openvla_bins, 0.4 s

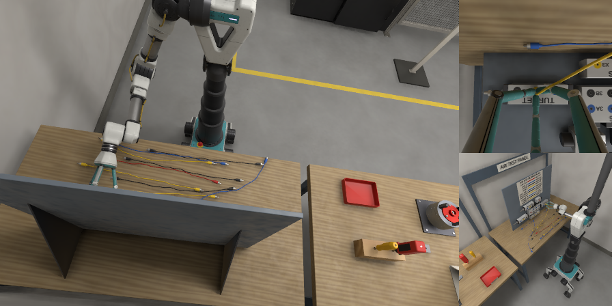R -519 195 1002, -13 97 -22, 91 2 -42, 3, tips 0 -6 198, 8 3 197, -7 5 196. Base. Camera 1964, 13 -44 -89

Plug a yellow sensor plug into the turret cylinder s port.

129 121 133 128 128 128 8 128 128 128 128 128 128 128 128 128 128 128 128
